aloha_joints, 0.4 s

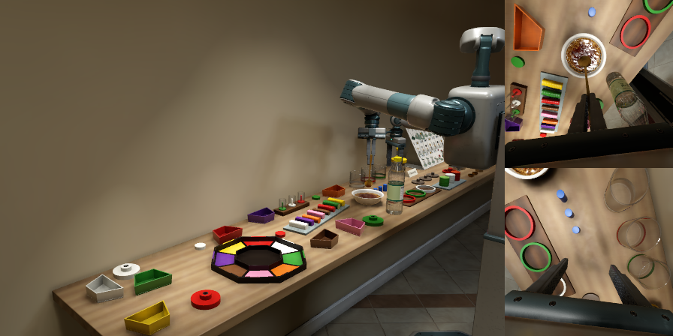R joints 49 53 -48 96 -113 99 -27, 598 -416 122, 0 0 -100, 86 -51 0, 94. L joints 100 -5 -112 78 112 -88 -159, 539 -66 219, -19 29 -94, -84 -55 0, 6. Torso joints 859. Base. Camera -574 1843 764, 69 -68 -26, -71 -71 -1
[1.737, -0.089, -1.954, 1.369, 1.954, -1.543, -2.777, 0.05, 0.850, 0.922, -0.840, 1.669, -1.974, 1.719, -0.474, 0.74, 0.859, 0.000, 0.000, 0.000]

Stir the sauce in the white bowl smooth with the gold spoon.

[1.736, -0.086, -1.955, 1.371, 1.952, -1.541, -2.778, 0.00, 0.850, 0.922, -0.840, 1.669, -1.974, 1.720, -0.473, 0.74, 0.859, 0.000, 0.000, 0.000]
